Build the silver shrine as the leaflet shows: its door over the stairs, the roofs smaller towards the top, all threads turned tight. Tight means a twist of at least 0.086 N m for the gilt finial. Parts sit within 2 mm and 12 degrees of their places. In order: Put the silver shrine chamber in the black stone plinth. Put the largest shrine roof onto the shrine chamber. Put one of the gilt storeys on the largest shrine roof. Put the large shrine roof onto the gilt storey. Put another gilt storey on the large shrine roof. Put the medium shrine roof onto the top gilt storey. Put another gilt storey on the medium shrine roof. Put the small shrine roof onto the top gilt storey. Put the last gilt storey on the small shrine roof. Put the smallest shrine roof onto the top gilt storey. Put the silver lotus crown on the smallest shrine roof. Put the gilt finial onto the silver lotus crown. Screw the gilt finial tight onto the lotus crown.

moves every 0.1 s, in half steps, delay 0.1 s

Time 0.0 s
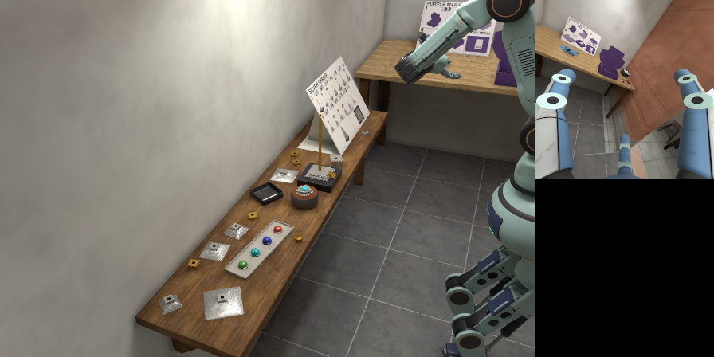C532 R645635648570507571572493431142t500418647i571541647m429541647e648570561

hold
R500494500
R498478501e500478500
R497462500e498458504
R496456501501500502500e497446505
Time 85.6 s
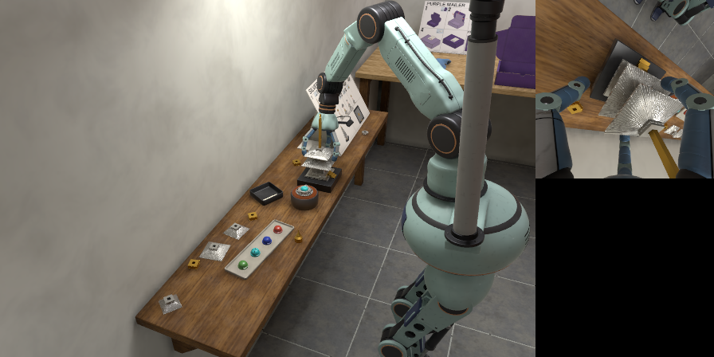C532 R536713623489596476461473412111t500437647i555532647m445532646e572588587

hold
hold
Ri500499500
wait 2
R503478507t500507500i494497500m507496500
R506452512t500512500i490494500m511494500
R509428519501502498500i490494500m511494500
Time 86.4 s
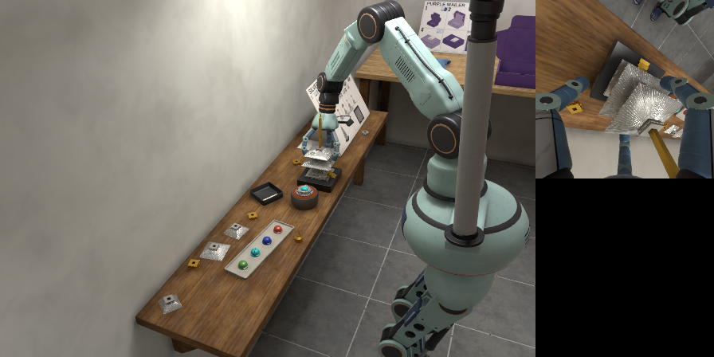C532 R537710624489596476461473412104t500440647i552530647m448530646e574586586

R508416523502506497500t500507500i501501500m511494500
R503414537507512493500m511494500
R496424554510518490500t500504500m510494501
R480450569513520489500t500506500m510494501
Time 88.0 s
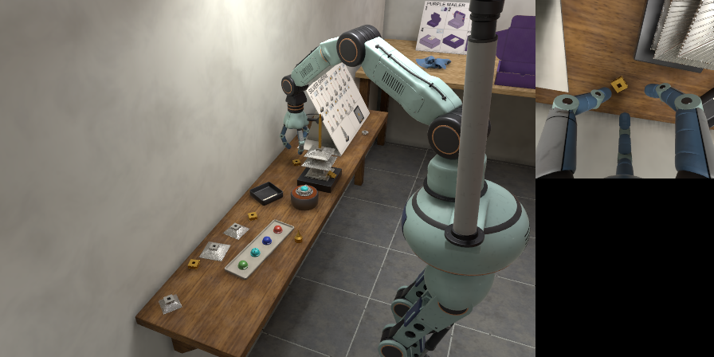C532 R513722644500600500431500428047t500470646i530518647m475514647e558608589

Rt500500501i496498500m499500500
Ri497498500
Rt500499500
Ri498499500m499501500
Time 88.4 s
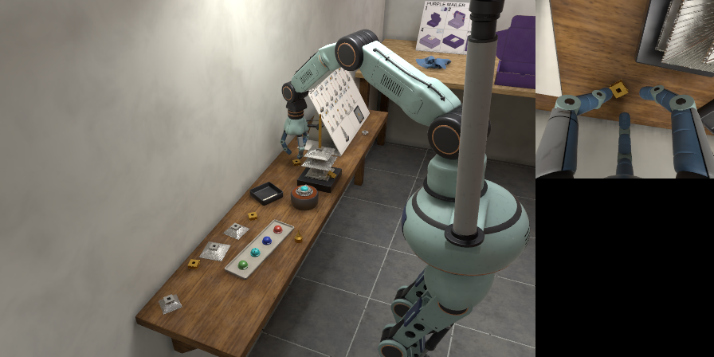C532 R513723644500600500431500428044t500471647i527515647m475514647e557608590

hold
hold
R503522500
R506544499
R504546501
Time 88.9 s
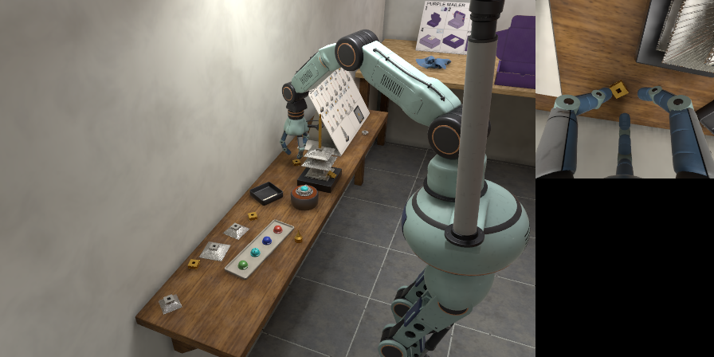C532 R514728644500600500431500428043t500471647i526515647m474515647e557611591

R502536501
R500528500
R501524498
R500514500
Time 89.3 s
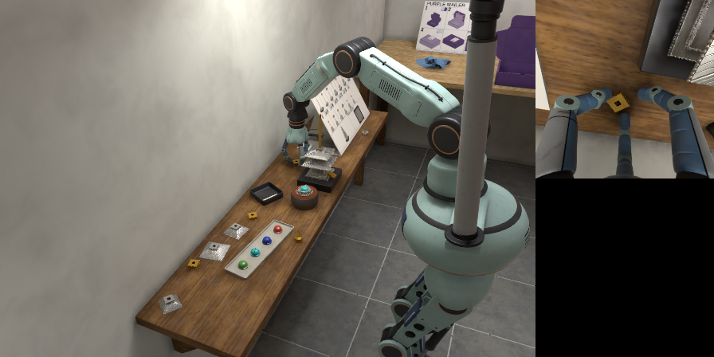C532 R514735644500600500431500428043t500471647i526515647m474515647e556616592

hold
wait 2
Rt500505500i496497500m504498500
hold
Rt500505500i496497500m504498500
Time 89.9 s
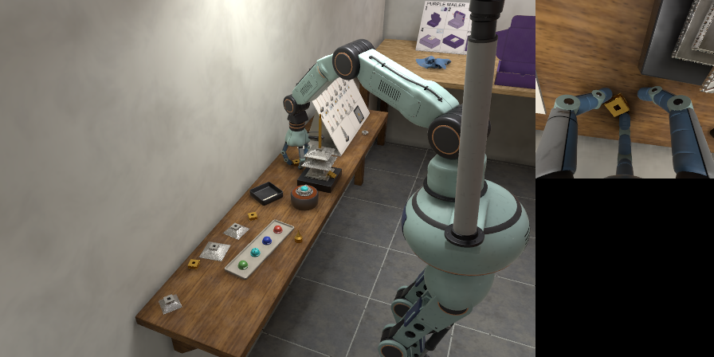C532 R514735644500600500431500428037t500474647i523513647m477514647e556616592

Rt500505500i495498500m504497500
Rt500505500i495498500m504497500
Rt500501500i499500500m501499500
Rt500503498i496498498m505497498
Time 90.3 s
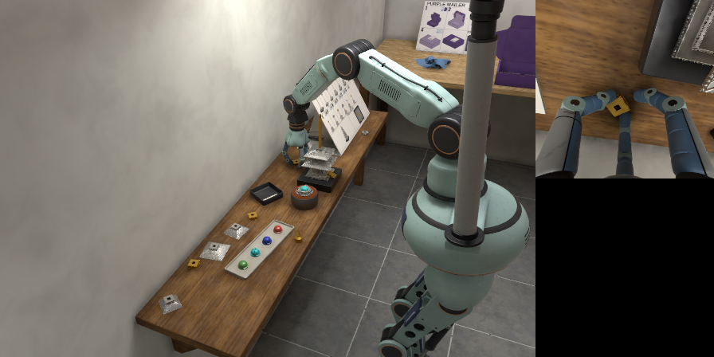C532 R514735644500600500431500428029t500478647i519511647m479512647e556616592

Rt500506497i493496496m509495496
Rt500508496i491494495m511493494
Rm509492495
R500490500t500508497i496497498m507491496
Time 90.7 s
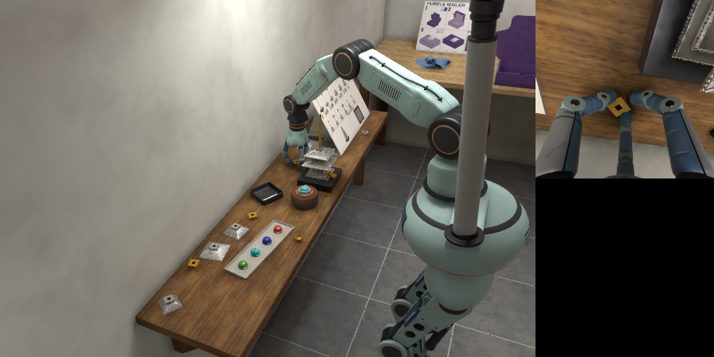C532 R514735644500600500431500428021t500479646i511506642m483513645e556616592

R500476500
R500462500i499500500m506490496
R500454500
R501464498
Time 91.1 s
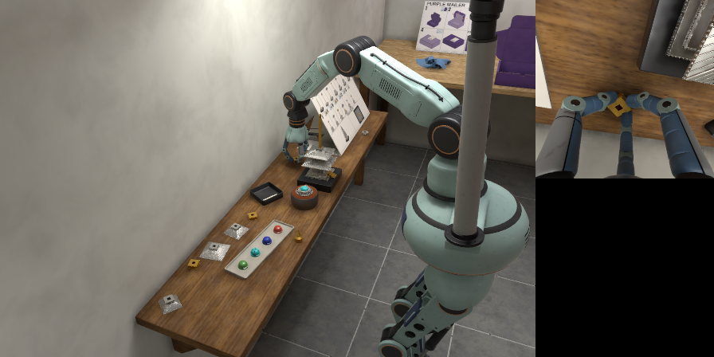C532 R514729644500600500431500428020t500479646i509505642m483513646e557611591

R500482500
R500496500t500508497m506489496
hold
hold
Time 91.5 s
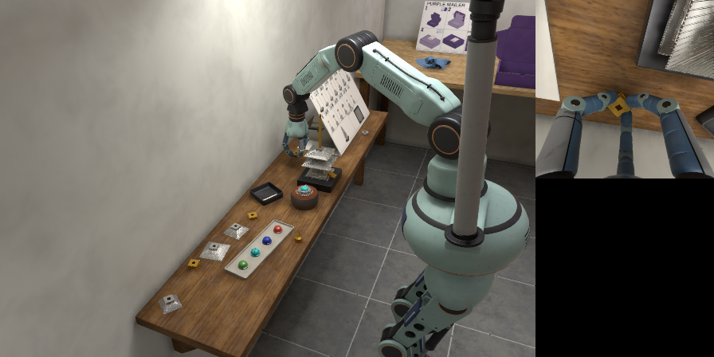C532 R514726644500600500431500428020t500479646i509505642m483513646e557609590

R500468500500508500500
R501436498500516500500
R505414494501524498500m506489496
R508406489501532498500
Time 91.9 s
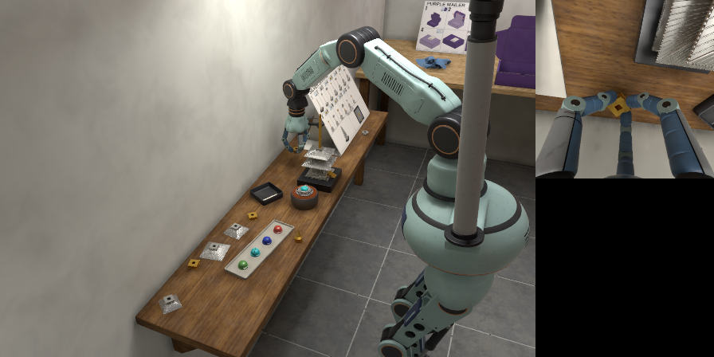C532 R515717644500600501425500434020t500479646i509505642m482513646e560601587

R510400483501536498500
R513402475500536497500
R518404468500536497500
R520408465501534498500
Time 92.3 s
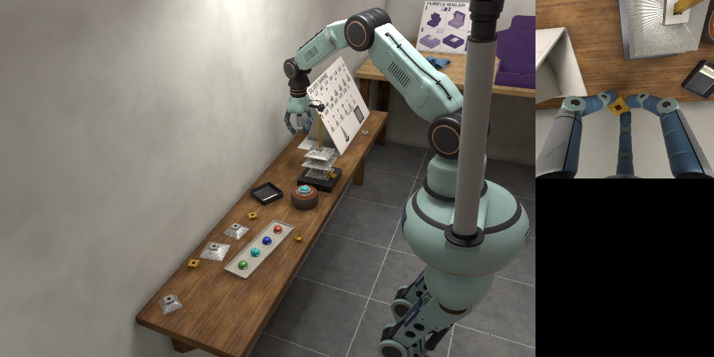C532 R518693639501600502409502459020t500479646i509505642m482512646e565586579

R523408458501534498500
R526414454501534498500
R528418451500534497500m506489496
R528422451500534497500
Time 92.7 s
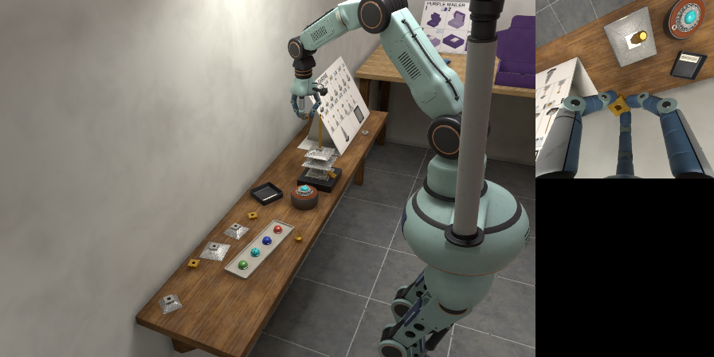C532 R522675630502600503402503481020t500479646i509505642m482512646e573572568

R523436458501528498500
R518450468501522498500
R510474483498512499500
hold
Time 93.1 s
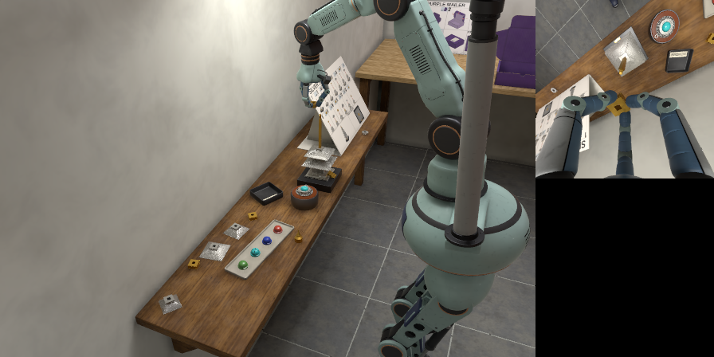C532 R527662622504600503400504501020t500479646i509505642m481512646e579565560

R499500502
hold
hold
hold
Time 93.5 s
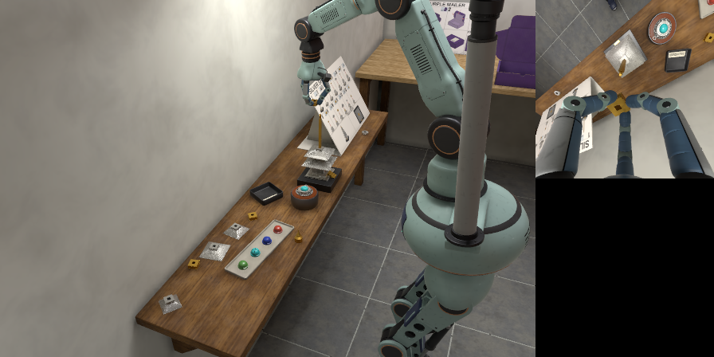C532 R527662622504600503400504500020t500479646i509505642m481512646e578565560

hold
R511502481500496500500
R520506462498492499500
R522506459498492499500
R519510467498492499500
